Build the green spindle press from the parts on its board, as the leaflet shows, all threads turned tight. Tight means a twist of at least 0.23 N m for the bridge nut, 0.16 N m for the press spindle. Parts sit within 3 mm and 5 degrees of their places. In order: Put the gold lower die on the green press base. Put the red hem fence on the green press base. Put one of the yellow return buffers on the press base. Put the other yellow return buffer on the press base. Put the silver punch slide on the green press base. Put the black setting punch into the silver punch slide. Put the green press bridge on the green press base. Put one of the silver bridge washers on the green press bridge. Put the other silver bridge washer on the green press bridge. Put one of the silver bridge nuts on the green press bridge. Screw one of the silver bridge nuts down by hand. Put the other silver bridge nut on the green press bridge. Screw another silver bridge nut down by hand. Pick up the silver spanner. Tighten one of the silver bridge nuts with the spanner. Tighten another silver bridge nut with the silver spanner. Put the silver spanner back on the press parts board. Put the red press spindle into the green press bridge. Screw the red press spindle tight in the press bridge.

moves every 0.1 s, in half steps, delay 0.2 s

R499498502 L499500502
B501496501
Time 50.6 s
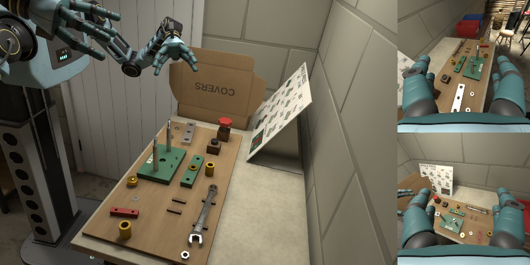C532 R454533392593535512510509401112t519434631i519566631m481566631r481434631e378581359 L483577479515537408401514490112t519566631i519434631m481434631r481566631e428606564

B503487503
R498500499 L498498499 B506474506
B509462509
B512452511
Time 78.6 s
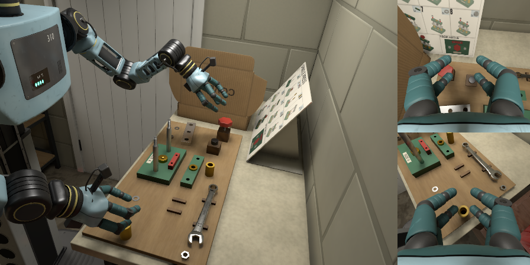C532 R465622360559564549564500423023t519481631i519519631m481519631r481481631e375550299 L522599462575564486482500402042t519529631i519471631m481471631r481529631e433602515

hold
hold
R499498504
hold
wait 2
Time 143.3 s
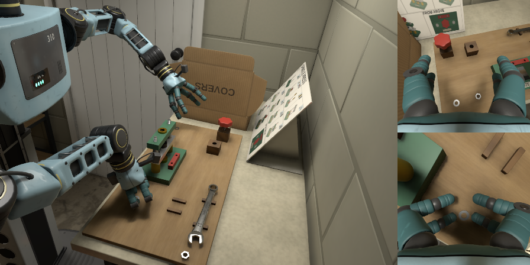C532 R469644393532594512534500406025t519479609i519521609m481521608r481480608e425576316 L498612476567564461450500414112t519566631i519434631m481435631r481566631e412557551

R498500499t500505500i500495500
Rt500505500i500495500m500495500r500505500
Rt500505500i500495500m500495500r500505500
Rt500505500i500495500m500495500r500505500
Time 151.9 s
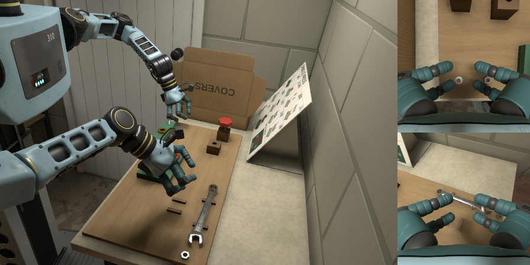C532 R501612378576565507509501400030t519477609i519523609m481523609r481477609e419567309 L493631485543589485473497404030t519523609i519477610m481477609r481523609e420563548

L492520510507490511500
L494518508504492509500
hold
hold
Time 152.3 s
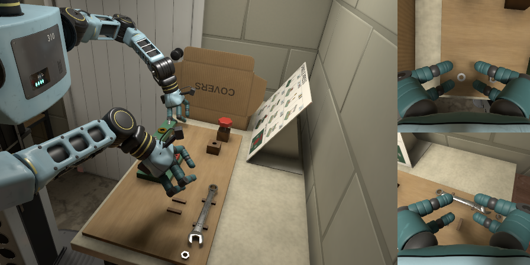C532 R501612378576564507509500400030t519477609i519523609m481523609r481477609e419567309 L491635487536593491480499402030t519523609i519477610m481477609r481523609e422564547

hold
hold
L501506502502500499500t500499500i500501500m500501500r500499500
L503516503t500497498i500504498m500504498r500496498
L503528503t500499500i500501500m500501500r500499500e509504496
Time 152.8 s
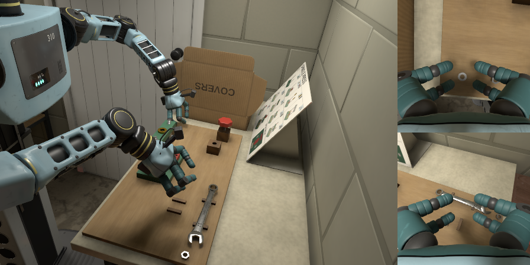C532 R501612378576564507509500400030t519477609i519523609m481523609r481477609e419567309 L491637488534594494482500402030t519523609i519477610m481477609r481523609e423565546

L501534502t500497499i500504498m500504499r500496499
L501532502t500500501i500500501m500500501r500500501
L498526501
L498518501i500499501
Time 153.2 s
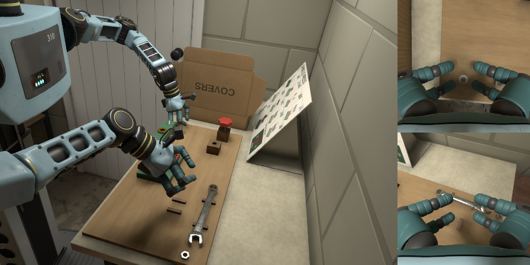C532 R501612378576564507509500400030t519477609i519523609m481523609r481477609e419567309 L491640488534594494482500402026t519521609i519479609m481479608r481521608e424566546

L498512501
hold
hold
hold
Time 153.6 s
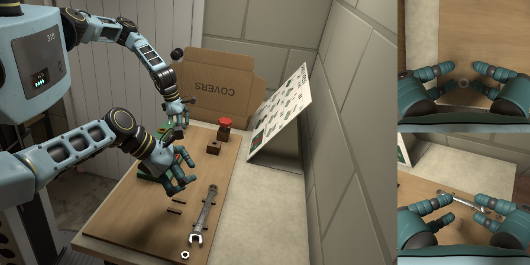C532 R501612378576564507509500400030t519477609i519523609m481523609r481477609e419567309 L491644489534594494482501402026t519521609i519479609m481479609r481521609e424567545

hold
Lt500495500i500505500m500504501r500496501
hold
L498502501t500495500i500505500m500505501
Lt500495500i500505500m500505501r500495501
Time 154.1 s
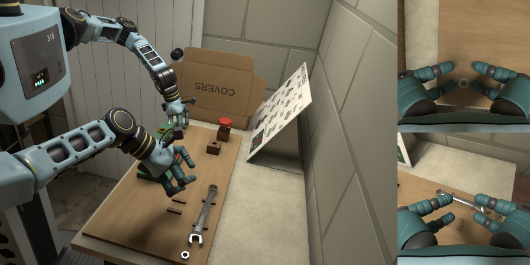C532 R501612378576564507509500400030t519477609i519523609m481523609r481477609e419567309 L491644489533594495482501402024t519520609i519480609m481479609r481521608e425567545

Lt500495500i500505500m500505500r500495500
Lt500495500i500505500m500505500r500495500
Lt500495500i500505500m500505500r500495500
L498502499t500495500i500505500m500505501r500496501
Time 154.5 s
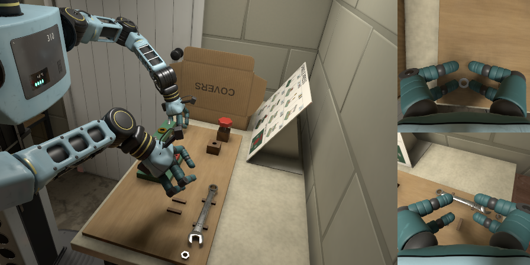C532 R501612378576564507509500400030t519477609i519523609m481523609r481477609e419567309 L491644489533594495482501402013t519514609i519485609m481484609r481516609e425567545

Lt500495500i500505500m500502501r500498501
Lt500496500i500505500m500499500r500501500
Lt500500499i500501499m500502499r500498499
Lt500499498i500503497m500505497r500496497
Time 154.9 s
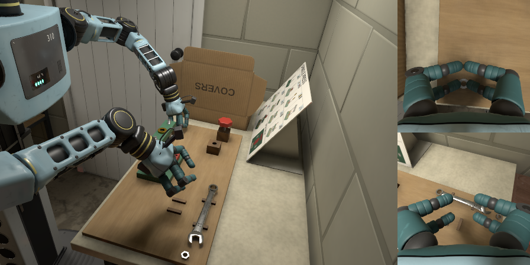C532 R501612378576564507509500400030t519477609i519523609m481523609r481477609e419567309 L491644489534594495482501402000t519507609i519492609m481488610r481512609e424567545

Lt500500498i500501498m500503499r500497499
Lt500499499i500502498m500504498r500496498
Li500501499m500503499r500497499
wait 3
L498498501
L498490499
L498482499
L498474499
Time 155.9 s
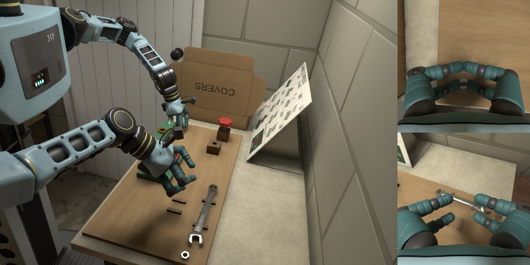C532 R501612378576564507509500400030t519477609i519523609m481523609r481477609e419567309 L491644489533594495482501402000t519506608i519493608m481487609r481512609e425567545

L498458492
L496436476499502498500
L493414450500506500500
L492396420500510500500
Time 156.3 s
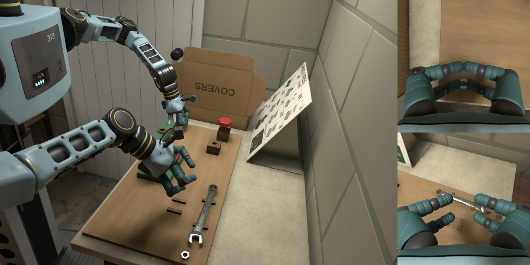C532 R501612378576564507509500400030t519477609i519523609m481523609r481477609e419567309 L491641488534594495482501402000t519506608i519493608m481487609r481512609e424566546

L487388394500512500500
L485384380500514500500
L484386374500514500500e588492440
L483394372500514500500
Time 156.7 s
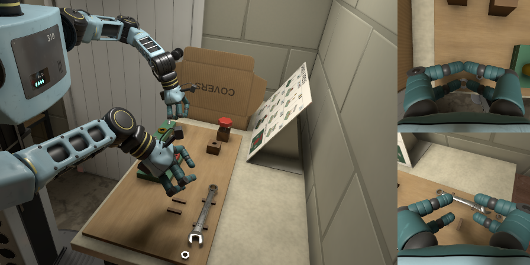C532 R501612378576564507509500400030t519477609i519523609m481523609r481477609e419567309 L490626478534594493479500402000t519506608i519493608m481487609r481512609e428564544

L485410372500514500500
L485430372500514500500
L487458386500514500500
L487490408
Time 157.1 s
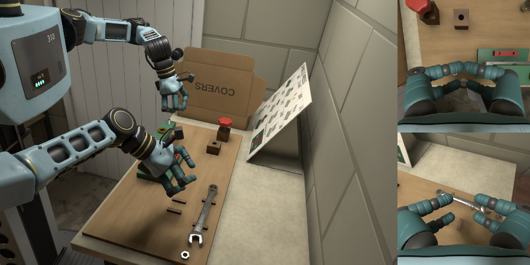C532 R501612378576564507509500400030t519477609i519523609m481523609r481477609e419567309 L489610458533594491472501404000t519506608i519493608m481487609r481512609e442563534

L490508438500508500500
L493512467
L496506486
hold
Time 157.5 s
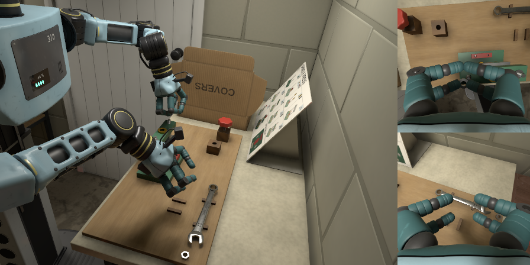C532 R502612377576564507509500400030t519477609i519523609m481523609r481477609e419567309 L487606442532594489466501406000t519506608i519493608m481487609r481512609e452564522

hold
hold
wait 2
L499500502
hold
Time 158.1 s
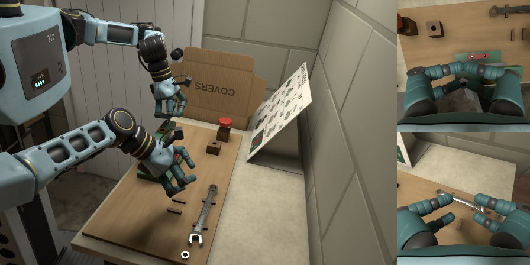C532 R501612378576564507509500400030t519477609i519523609m481523609r481477609e419567309 L487606441532594489465501406000t519506608i519493608m481487609r481512609e453564521

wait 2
L498500501
L498502501
L500508500
L498510501
L498512501
L499512502
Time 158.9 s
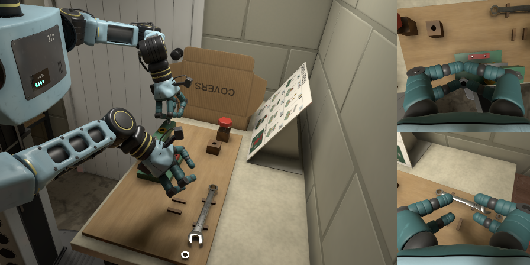C532 R501612378576564507509500400030t519477609i519523609m481523609r481477609e419567309 L487607441532594489465501406000t519506608i519493608m481487609r481512609e452565521

L499514502
L499516502
L498518501
L498514501
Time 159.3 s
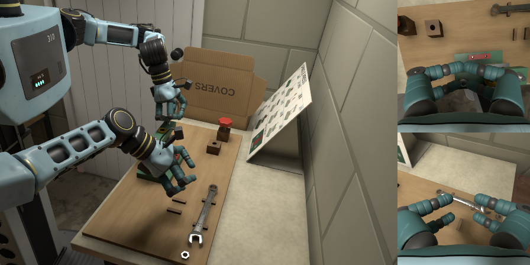C532 R501612378576564507509500400030t519477609i519523609m481523609r481477609e419567309 L487609441532594488465501406000t519506608i519493608m481488609r481512609e452565521

hold
hold
hold
hold
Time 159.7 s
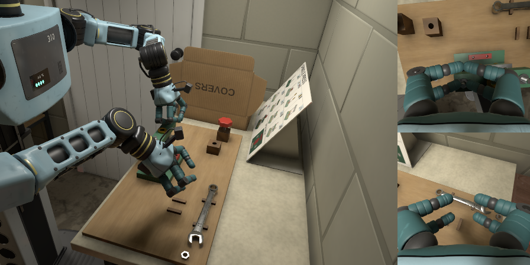C532 R501612378576564507509500400030t519477609i519523609m481523609r481477609e419567309 L487611441532594489465501406000t519506608i519493608m481488609r481512609e452566521

R498514486509512510500 Lt500501500i500499500m500502499r500499499
R500532469521528524500 Lt500507501i500493501m500497500r500504500
R500550438536556544500 Lt500510500i500487501m500491500r500509500
R502562413549582560500 L498498501t500514500i500486500m500489500r500511500
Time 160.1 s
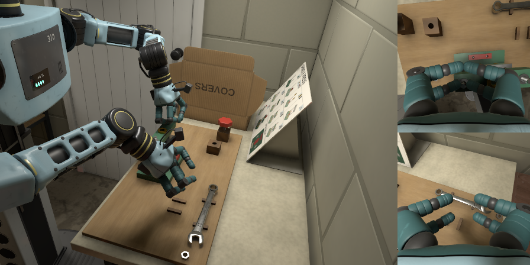C532 R501613377575566506506502400030t519477609i519523609m481523609r481477609e419567309 L487611441532594489465501406000t519507608i519492609m481488609r481512609e452566521

R504568396551606569500 Lt500511500m500491500r500509500
R504572387547622570500 L498496501m500494500r500507500
R502572388535630570500 L498484501m500498500r500502500
R501570390523632564500 L501472504
